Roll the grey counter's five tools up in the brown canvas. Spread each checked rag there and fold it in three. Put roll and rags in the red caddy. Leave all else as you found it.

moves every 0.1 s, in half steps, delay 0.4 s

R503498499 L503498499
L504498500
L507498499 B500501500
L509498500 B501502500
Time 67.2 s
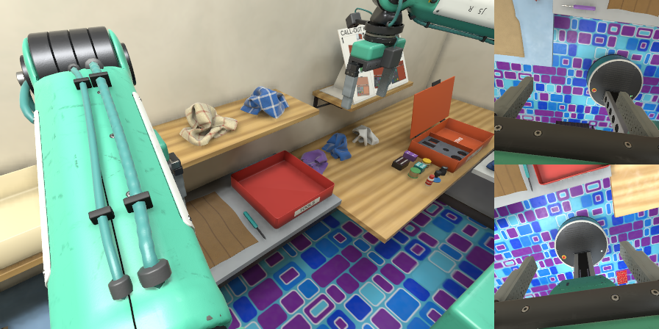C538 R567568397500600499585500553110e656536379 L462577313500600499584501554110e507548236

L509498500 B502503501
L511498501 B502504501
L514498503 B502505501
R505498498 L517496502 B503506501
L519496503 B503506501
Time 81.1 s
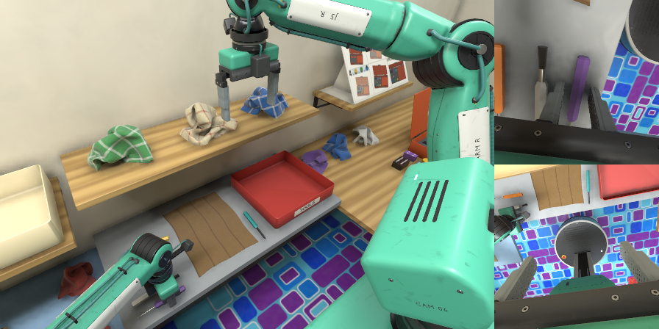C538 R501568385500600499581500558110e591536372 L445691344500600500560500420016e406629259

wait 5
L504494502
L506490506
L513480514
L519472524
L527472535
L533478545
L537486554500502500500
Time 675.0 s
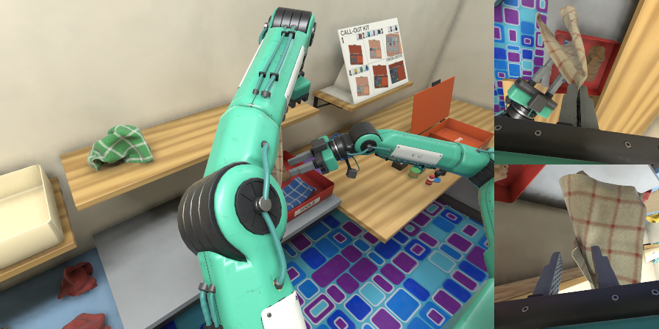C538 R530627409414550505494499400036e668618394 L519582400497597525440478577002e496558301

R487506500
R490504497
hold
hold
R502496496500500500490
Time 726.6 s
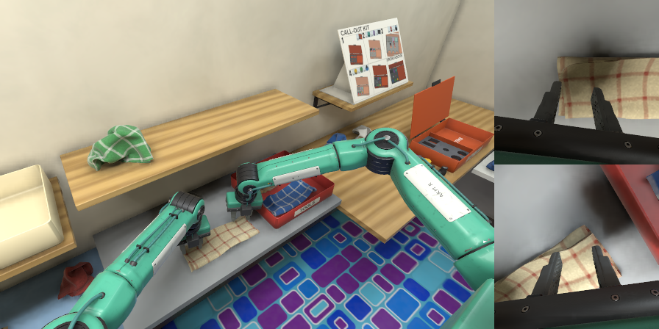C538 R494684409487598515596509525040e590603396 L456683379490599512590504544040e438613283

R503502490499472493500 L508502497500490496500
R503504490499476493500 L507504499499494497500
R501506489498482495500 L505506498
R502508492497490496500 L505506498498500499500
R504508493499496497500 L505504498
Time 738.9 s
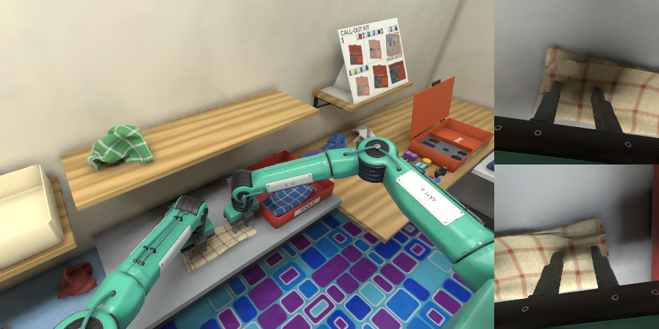C538 R494691404494599509581500559037e586609396 L459690379494599508581500559040e440618286

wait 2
R504504497 L502504496
R505504496 L504502493
R509504491 L506504489
R512504486 L510504485
R514504482 L514504482
R515504481 L515504481
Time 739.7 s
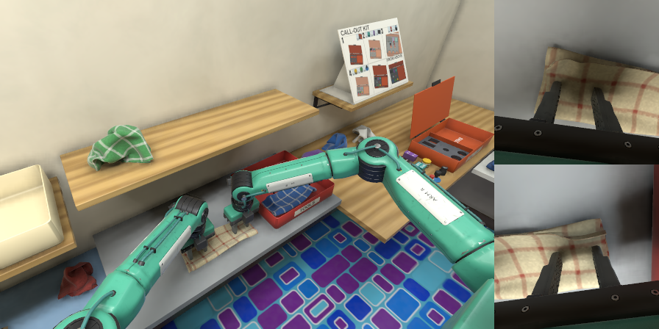C538 R494691404494599509581500559040e586609396 L460690379494599508581500559041e440618286

R517504477 L516504479
R518504478 L517504477
R518504478 L518504475
R518506475 L518506475
R518506475 L518506475
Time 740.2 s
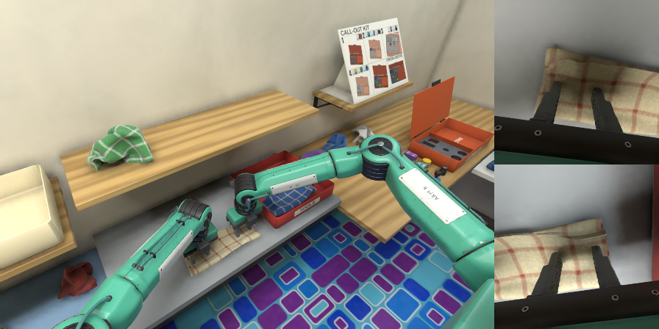C538 R497691400494599509581500559040e589608397 L463690375493599508581500559041e438617283

R519506476 L518506475
R519506476 L519506476
R519506476 L519506476
R518506478 L517506477501500498497
R516506479 L516506479
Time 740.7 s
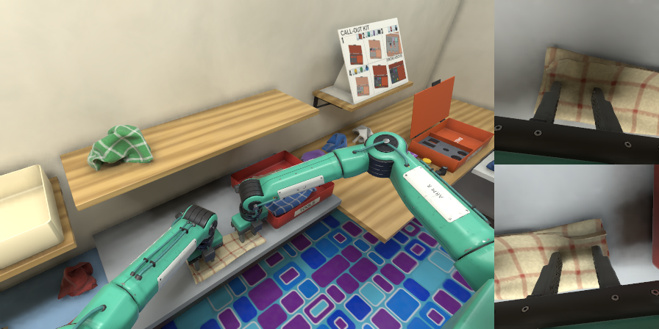C538 R501691394494599509581500559040e592606397 L467690369493599508581500559041e436617280

R516506479 L515506481
R515506481 L514504482
R513506484 L513504484
R510506489 L508506489
R506504492 L506504492498500499503
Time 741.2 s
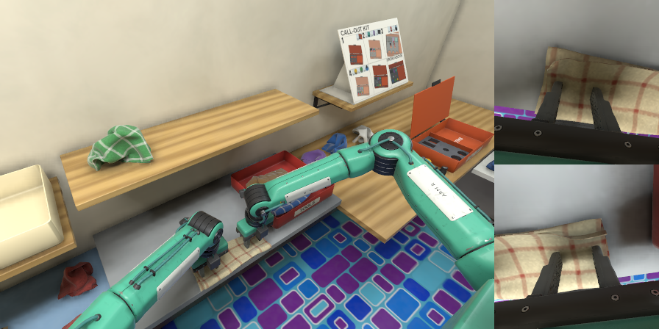C538 R505691389494599509581500559040e594605398 L471690364493599509581500559038e435617277

hold
hold
R504504497
hold
hold
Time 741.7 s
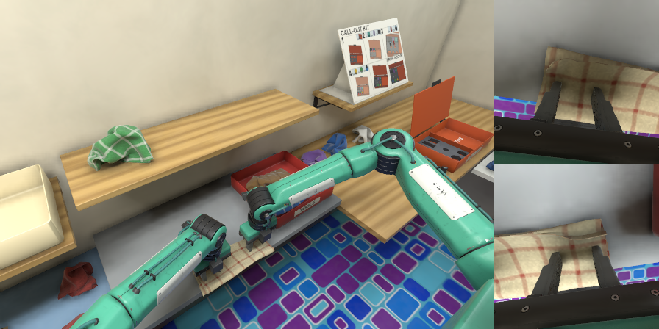C538 R506691387494599509581500559040e596604398 L472690362493599508581500559040e434617276

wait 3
R504502497 L504502497
R504496497 L504496497
R503492499 L502492496501500498500
R503486499499502502500 L502486496
R504482497501504503496 L502482496502504501495
R506484497503510506500 L500482496503512506500
R506486497504518509500 L499486493504518509500
R508488497503524511500 L498488490505522512500
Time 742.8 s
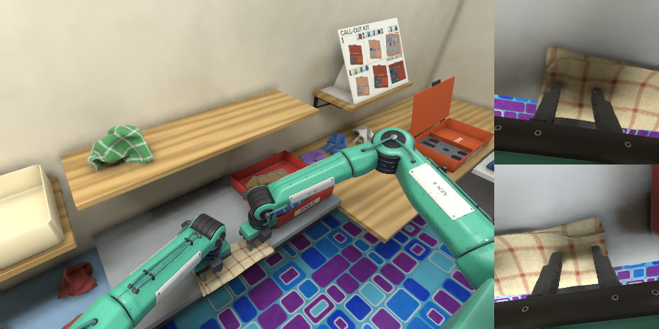C538 R507690387494599508581500559040e596604398 L472689361494599508581500559041e434616275

R509490496505526512500 L499488488507526513500
R511490497507528513500 L499490488507528513500
R511490497506528514500 L498490487507528513500
R510490498506528514500 L497490489506528514500e496486486
R510490498506528514500 L498490490506528514500
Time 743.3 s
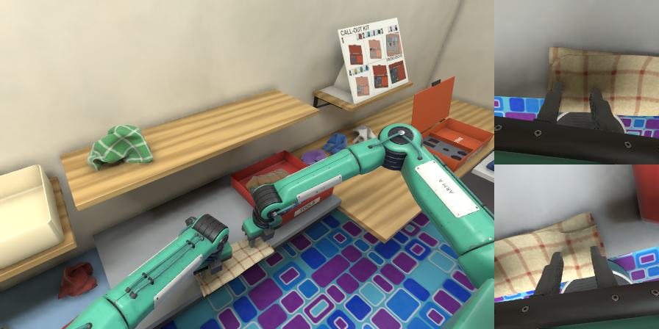C538 R508686386488598513589505546036e600601399 L472685360488598513589504546036e433614273

R511490497506528514500e505490498 L501490489506530514500
R511490497506528514497e505488498 L501490489506528514497
R509492496506528514500 L501492489506526514500
R508496493505526516500 L501496489507526517500
R506498492505524521500 L505498491506526519500
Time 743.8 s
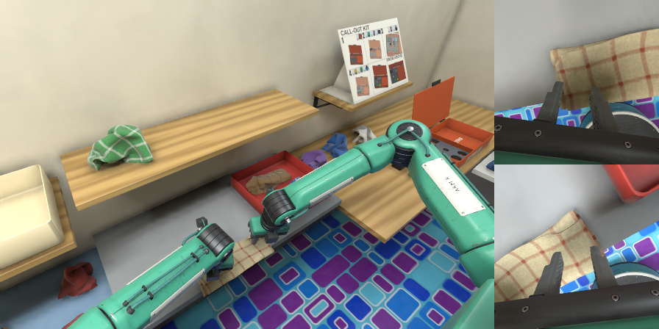C538 R511684386480595524597516518036e605598399 L471683357480595525597516517036e431610268

R506502492504524522500 L507500490505524521500
R506504489502524522500 L509504491504522522500
R504502488503522520500 L508504493502522522500
R506502489505522521500 L508502493502522522500
R506502489504524522500 L509502491504522522500e506492510
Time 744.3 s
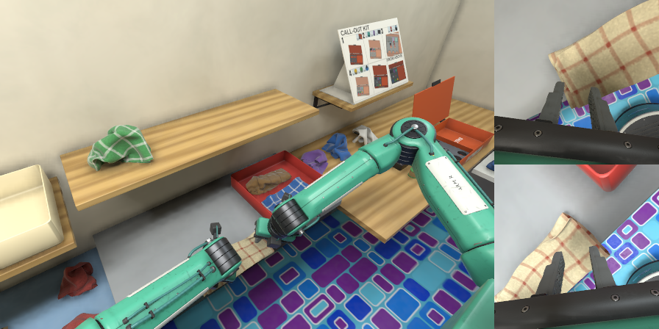C538 R513683384471589534594533495033e607598400 L472682354472589536595532495033e430609265

R506502489504524522500 L509502491504524522500e505492507
R506502489504522522500 L509502491504524522500e503498506
R506504489504522522500 L509502491504522522500e504498509
R507504490504524522500 L509504491504522522500
R507504490504522522500 L508504493504522522500
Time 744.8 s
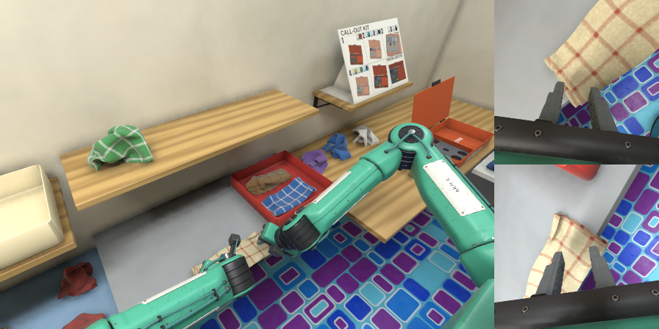C538 R514684382463582544584550477033e608602401 L474683353463582544584550478033e431607267

R506504489506520523500e484528501 L508506493504522522500
R505508491505520525500 L506508492505518525500
R504510493506518528500 L506510494507516526500
R506514494506516528500 L505514496506516528500
R506514494507514526500 L505516496506514528500
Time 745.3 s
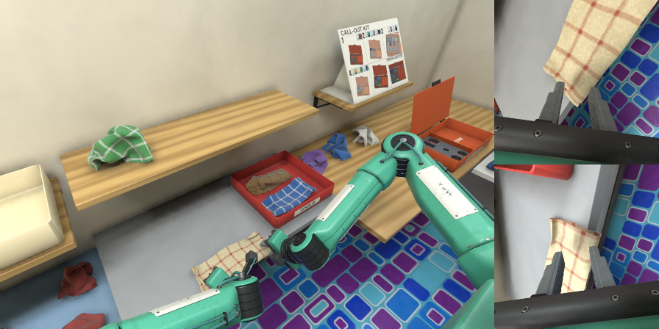C538 R515685379457572555565567463033e606609402 L476684351458571556565567464033e432606268

R504514497508512524500 L504514497508512524500e502530517
R502514496507510522500 L502514496505510521500e498540508
R501512498504506514500e484510496 L499512497501506514500e498534504
R500510500502504505500e478484495 L500510500503504508500e500518504
R500504500501502503500e486484497
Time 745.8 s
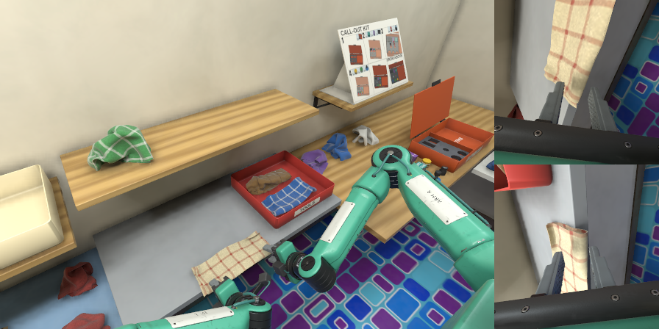C538 R516689378450557566539582459033e603620402 L477688350451556567540582460033e434609274

Re495498497 L501502498
R503500499
hold
hold
L503500499
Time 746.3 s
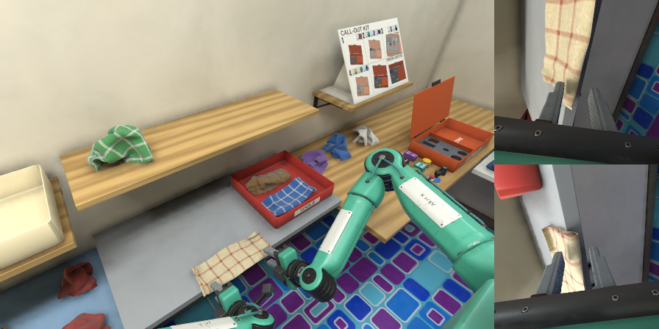C538 R516692378449550570529586459033e599623401 L477691350449550570530587460033e434616275

R500500500 L502500501500500500503
R494498506 L496498507
R490498511502500501504 L491498513499500502504
R488500514 L489500517
R489502517 L488502519
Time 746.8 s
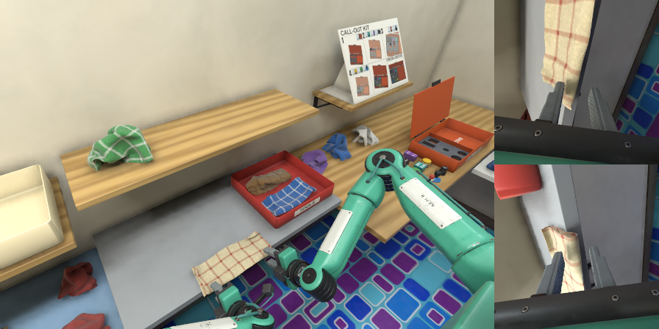C538 R516692378449550569530586459033e600623401 L477691350449550570530587460033e434617275

R490500515 L490502515
R492500511 L493500510
R497498505 L497496505
R500494500500500500497 L499494502500500500497
R501490498 L501492498
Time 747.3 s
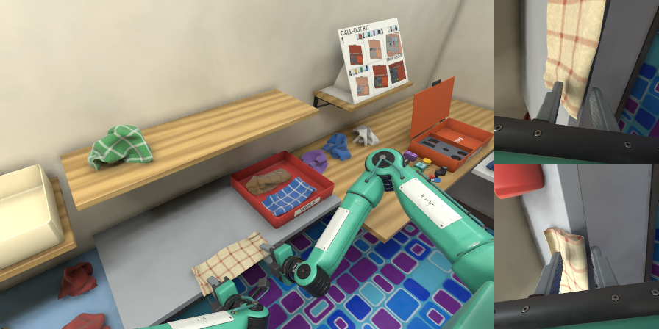C538 R513693382449550570529587460037e600623401 L474692354449550570529587459037e434617275

R502490496500500500492 L502490496500500500494
R504490497 L505488496
R504490497500500500494 L505490496500500500494
R504492497 L502492496
R505492496500500500492 L502492496500500500492
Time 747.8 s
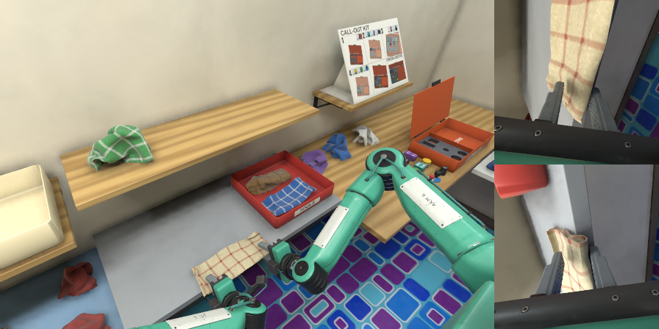C538 R512691383449550570529587460028e600622401 L473690355449550570530586459028e434616274

R503496495 L505496496e503494504
R503500495500500500493 L505500496500500500493
R505504496500500500493 L505504496500500500486
R505504496500500500495 L505504496
R502502496500500500495 L503504495
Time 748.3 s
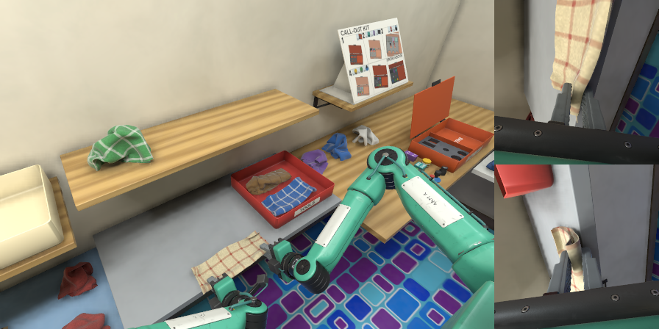C538 R513690382449550570530587460014e601621402 L474689354449550570530586459014e433615274

L502504496
hold
hold
R503498499500500500490
hold
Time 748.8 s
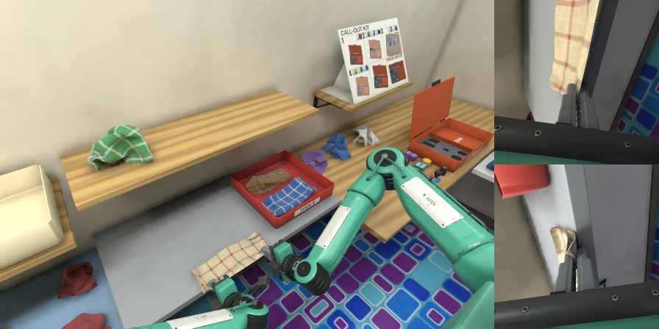C538 R513691382449550570530587460003e600622401 L474689354449550570529587460004e434615274

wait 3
R500496500 L501498498
R500490500498500499500 L501492498496500498500
R499484502 L501488498496500495500
R499478502496500498500 L500480500497500496500
R499474502497502496500e503476499 L499474502496500498500
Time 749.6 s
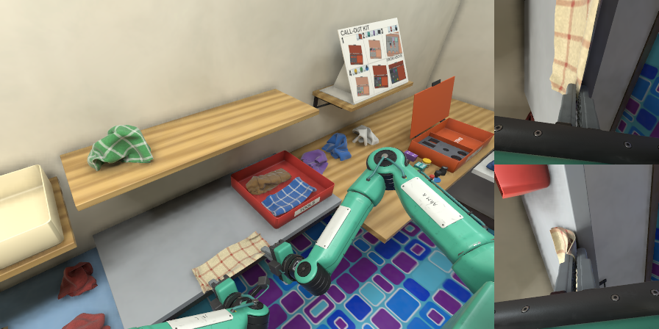C538 R513691382449550570530587460003e600622402 L474689354449550570529587460004e434615275

R500472504496502495500e504474497 L497470505495500497500
R496468507496500495500e512472502 L496466507494500494500
R496462512493500496500e514470499 L494462511494500494500
R495460513491500495500 L495460513494500494500
R494456515492500494500 L494456515492500494500e506464489
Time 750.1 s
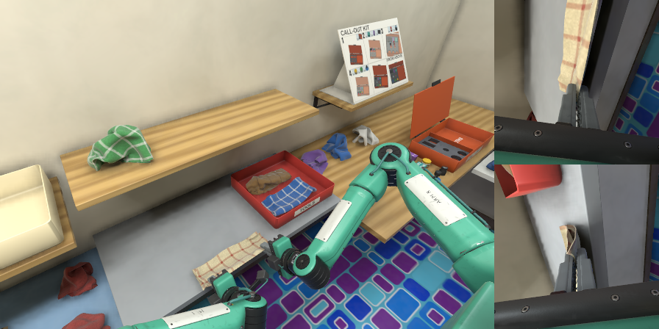C538 R512685383451554568532584457003e602616401 L474684355450554568532584456003e433610272

R495452518492500494500 L495452518492500494500e506456489
R498452521492500494500 L498452521492500494500
R502454526492500494500 L503452529490500493500
R509454534491500495500 L510452537490500493500
R516454542491500495500 L516454542492500494500
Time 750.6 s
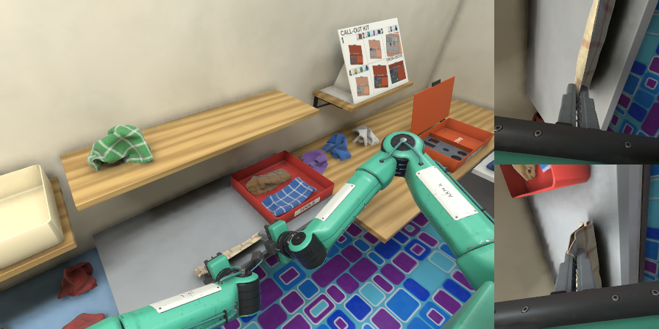C538 R510674387453561564536579451003e607607401 L472673359454562564537579451003e434599268

R520454547492500494500 L520454547493500496500
R524454549492500494500 L525454552494500494500
R527458551491500495500e550480495 L527460552492500494500e532478542
R529466552493500496500 L529468552494500494500e535480546
R535476553496500495500 L535476553497500496500
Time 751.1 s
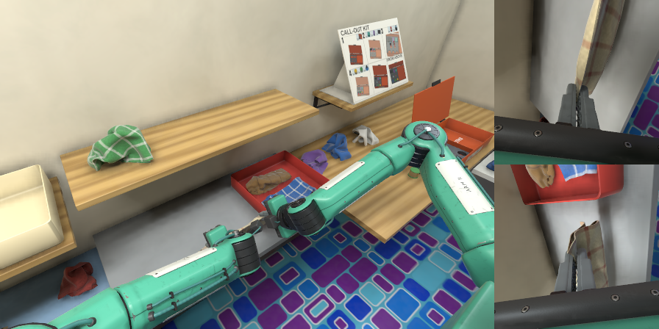C538 R513661397457568559540573445003e618600401 L474660370457569558541572444003e439591272

R544484555497500496500 L540486553496500498500
R546490554496500498500 L546494554
R548494555 L550494556498500499500
R548496555499500497500 L548496555e546504554
R548496555499500497500 L544496553499502497500
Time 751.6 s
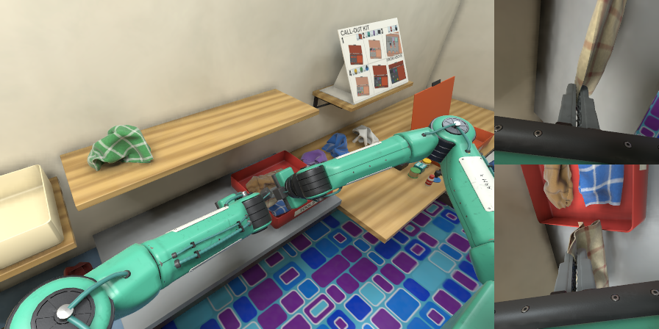C538 R520654411460573555543568441003e630596400 L482653383460574554544567441003e446587282

R546494554498500499500e543506491 L545496551
R544496553498502499500 L545496551
R546496554499502497500 L544496553498500499500
R548496555499500497500 L546496554
R544498553498500499500 L543498552e555516545
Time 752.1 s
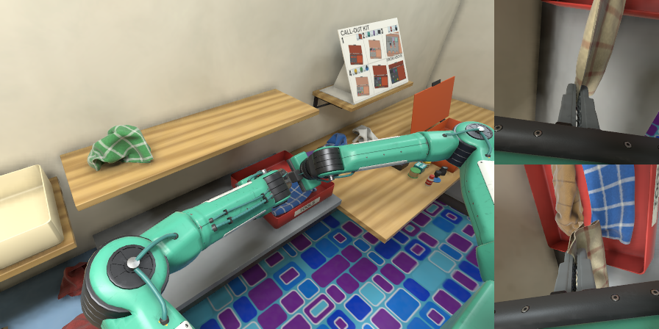C538 R535653429461575553544566439003e649600398 L496652401462576553545565439003e461589301

R541500547498500499500 L538500547501500498500e554514540
R535502541 L534504543
R530506538 L530508538
R525508538 L526510536500500500500
R525510538 L524510535
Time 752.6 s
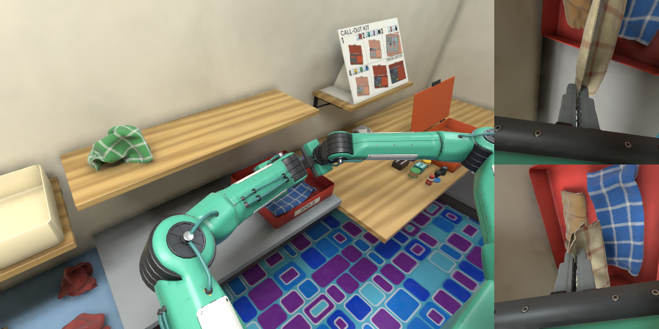C538 R547653444462576552545564438003e659604396 L509652417462577551546564438003e476592313

R525510534 L522512532
R523510530 L521512529
R516514525e499506502 L516514522
R511520517e496504503 L509518516
R506522510e494506503 L504522509
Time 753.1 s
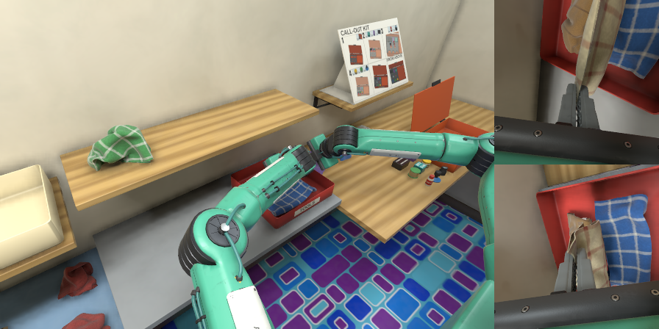C538 R554656455462577552545564438003e662606395 L515655427462577551546563438003e485598320

R502524505 L501526503
R499520502 L498522499
R500516500 L498516499e507510504
R501510498 L499510497
R499504497 L499504497
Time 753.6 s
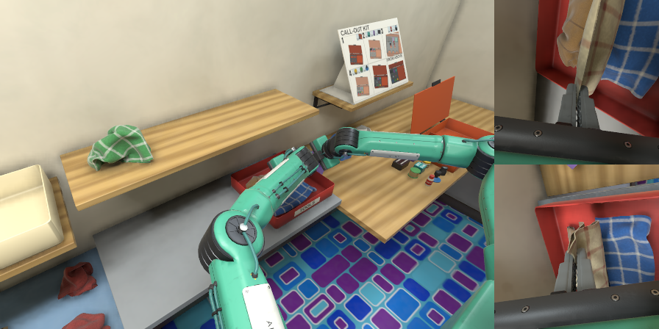C538 R558662460462576552545564438003e664608395 L519661432462577551546564438003e493604324

R499500497
hold
hold
hold
hold
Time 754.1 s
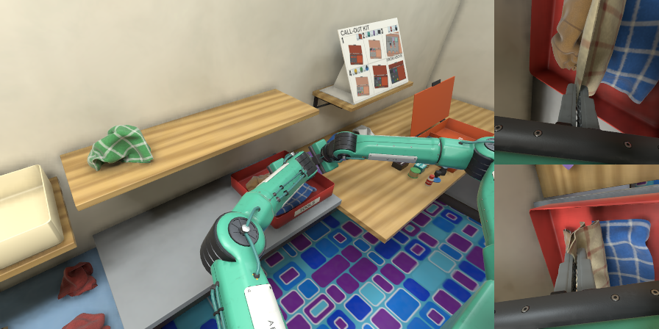C538 R557665461462576552545565438003e663610396 L519665433462577551546564438003e493606325

L497496494
hold
hold
L497498496
hold
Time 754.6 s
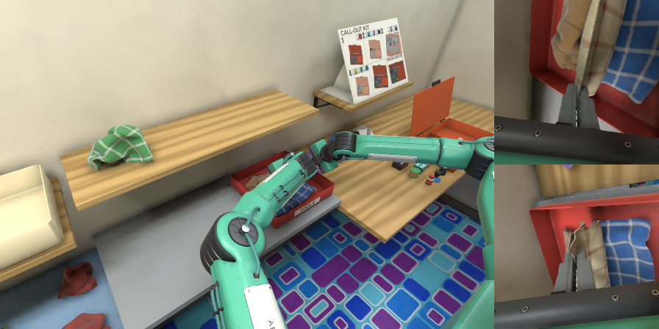C538 R557665461462576552545565438003e663610396 L519665433462577551546564438003e493606325

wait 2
R498498499 L496498498
R495500504 L494500503
R492502507 L494502508
R492506507 L494504508
R492508507498500499500 L492506507
R494510503 L494512503
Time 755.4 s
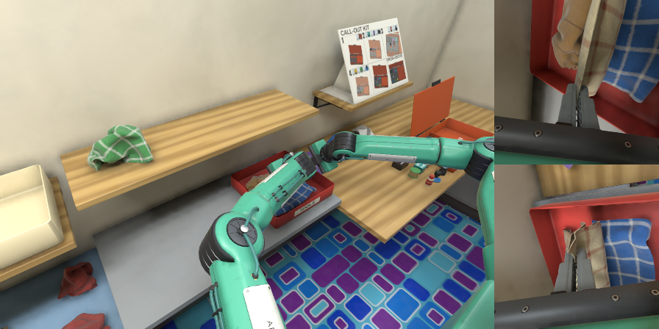C538 R557665461462576552545565438003e663610396 L518665433462577552546564438003e493605324

R496514500498500499500 L498514499
R500516496497500496500 L503516495498500499500
R505516491497500496500 L506516489495500497500
R507516486496500495500 L507516486496500495500
R509516482495500497500 L509514482496500495500
